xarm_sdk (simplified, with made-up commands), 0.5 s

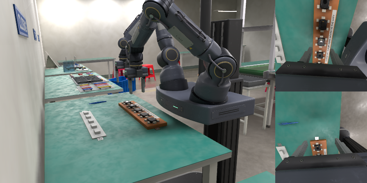R 268 -378 146, 0 0 -100, -100 -1 0, 90. L 296 -121 130, 0 0 -100, -100 -1 0, 58. Base. Camera 693 865 388, -36 -90 -24, -92 38 -4
right.set_servo_cartesian([268.4, -378.5, 146.1, -180.0, -0.1, -89.7])
right.set_gripper_position(697)
left.set_servo_cartesian([296.3, -120.7, 130.1, -179.9, -0.2, -89.3])
left.set_gripper_position(446)
base.move(0.0, 0.0, 0.0)

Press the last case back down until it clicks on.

right.set_servo_cartesian([268.4, -378.6, 146.0, -180.0, -0.1, -89.7])
left.set_servo_cartesian([295.8, -120.7, 145.5, -180.0, -0.1, -89.5])
left.set_gripper_position(698)
base.move(0.0, 0.1, 0.0)
